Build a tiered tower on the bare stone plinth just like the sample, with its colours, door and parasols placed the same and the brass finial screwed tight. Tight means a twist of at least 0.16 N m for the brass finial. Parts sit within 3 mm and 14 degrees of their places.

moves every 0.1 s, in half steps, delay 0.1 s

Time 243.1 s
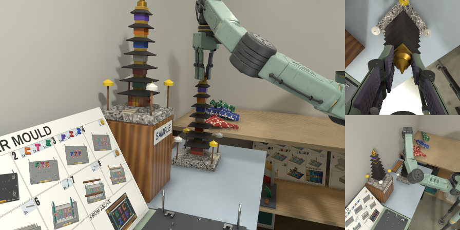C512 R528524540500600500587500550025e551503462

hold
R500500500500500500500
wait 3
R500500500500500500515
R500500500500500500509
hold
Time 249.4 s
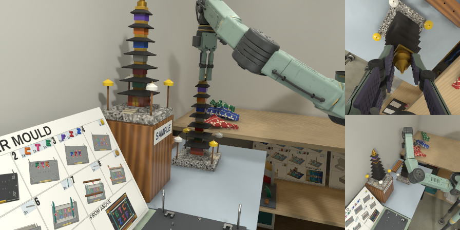C512 R528524540500600500495500600025e552501461

R499502498498610501500e502496499
R499502498498612501500
R499502498497606499500e497504504
R499502498498588501500e503494501
R499502498498564501500
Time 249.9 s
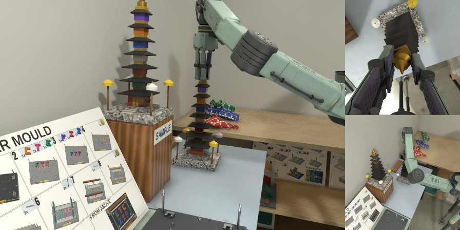C512 R528524540500600500578500562025e552501461

R499502498498532501500
hold
hold
R500500500500500500500
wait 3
R500500500500500500514
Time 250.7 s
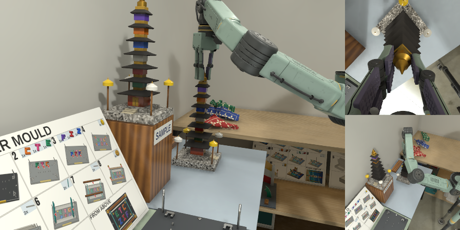C512 R528524540500600500587500550025e552502462

R500500500500500500509
hold
hold
hold
R500500500500482500500
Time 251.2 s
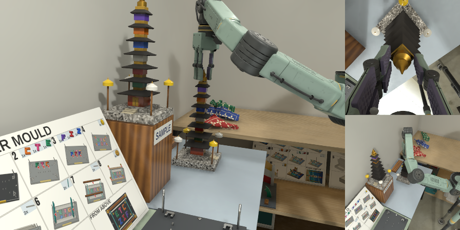C512 R528524540500600500587500550035e552502462

R499500498498454501500
R499500498498426501500
R500500500500404500500
R500500500502392499500
R500500500500386500500
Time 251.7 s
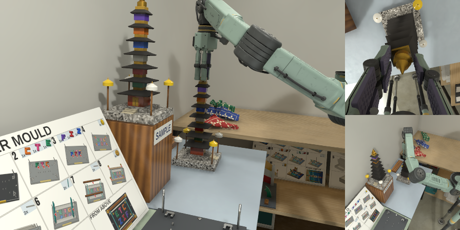C512 R528524539500600500536500593035e555497460

R500500500501386502500e523462492
R500500500501386502500e517474494
R499500498500390500500e507490497
R498500501502390499500e496506502
R500500500500390500500
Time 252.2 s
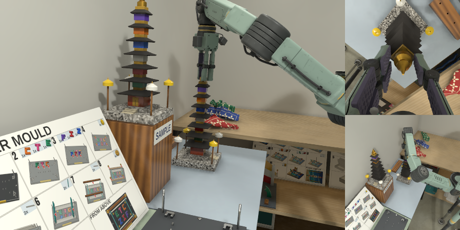C512 R528524539500600500438500579035e557492459

R500500500500390500500e498502501
R500498500500388500500e500498500
R500502500500388500500e496506500
R500500500501388502500e504496498
R501500502501388502500e500502500
